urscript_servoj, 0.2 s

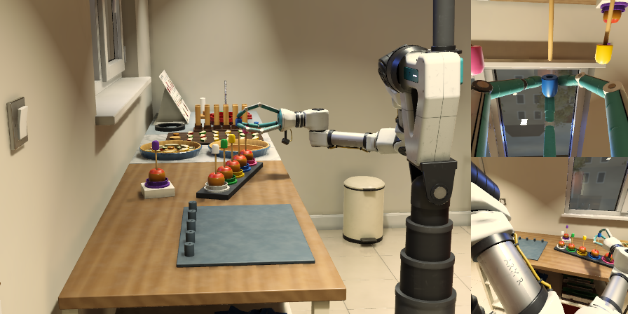R joints 154 141 -136 86 -42 39 27, 482 -674 1002, 100 6 0, -6 87 48, 24, tips 0 -18 199, 16 10 200, -16 10 199. Torso joints 339. Base. Camera 572 1597 1379, -3 -98 -22, -100 4 -1
servoj([2.6807, 2.4615, -2.3763, 1.5065, -0.7323, 0.6810, 0.4749])
rq_move(219)
set_thumb([0.000, -0.018, 0.199])
set_index([0.016, 0.010, 0.200])
set_middle([-0.016, 0.010, 0.199])
set_torso([0.339])
set_base([0.000, 0.000, 0.0000])

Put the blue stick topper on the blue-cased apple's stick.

servoj([2.6865, 2.4659, -2.3769, 1.5017, -0.7365, 0.6863, 0.4555])
rq_move(241)
set_thumb([0.000, -0.013, 0.198])
set_index([0.011, 0.004, 0.198])
set_middle([-0.013, 0.008, 0.198])
set_base([0.000, 0.000, -0.0001])
